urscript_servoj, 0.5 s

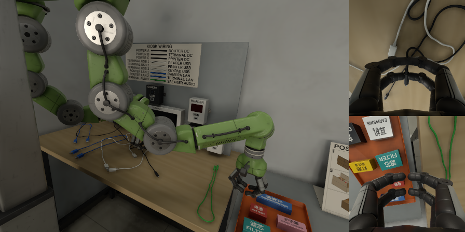R joints 57 2 39 63 136 128 -2, 339 -574 922, 5 0 -100, 17 99 1, 3, tips 19 -9 131, 18 10 130, -18 9 131, -18 -9 130. L joints -32 -8 41 69 140 124 -18, 424 -33 893, 0 -6 -100, 99 -13 1, 0, tips 19 5 129, 18 -5 129, -18 -11 129, -18 10 129. Torso joints 820. Base. Camera -247 -581 1336, 85 46 -28, 49 -87 6
servoj([0.9907, 0.0357, 0.6765, 1.1062, 2.3775, 2.2416, -0.0421]) # right
rq_move(249) # right
set_thumb([0.019, -0.009, 0.131]) # right
set_index([0.018, 0.010, 0.130]) # right
set_middle([-0.018, 0.009, 0.131]) # right
set_ring([-0.018, -0.009, 0.130]) # right
servoj([-0.5574, -0.1436, 0.7191, 1.1968, 2.4420, 2.1596, -0.3167]) # left
rq_move(255) # left
set_thumb([0.019, 0.005, 0.129]) # left
set_index([0.018, -0.005, 0.129]) # left
set_middle([-0.018, -0.011, 0.129]) # left
set_ring([-0.018, 0.010, 0.129]) # left
set_torso([0.820])
set_base([0.000, 0.000, 0.0000])

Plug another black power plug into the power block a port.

servoj([0.9902, 0.0433, 0.6578, 1.1175, 2.3769, 2.2408, -0.0413]) # right
rq_move(250) # right
set_thumb([0.019, -0.010, 0.130]) # right
set_middle([-0.018, 0.009, 0.130]) # right
set_ring([-0.018, -0.010, 0.130]) # right
servoj([-0.2195, -0.2728, 0.7488, 1.3176, 2.4000, 2.2009, -0.0944]) # left
set_thumb([0.019, -0.013, 0.114]) # left
set_index([0.018, 0.022, 0.105]) # left
set_middle([-0.018, 0.017, 0.106]) # left
set_ring([-0.018, -0.018, 0.106]) # left
set_torso([0.822])
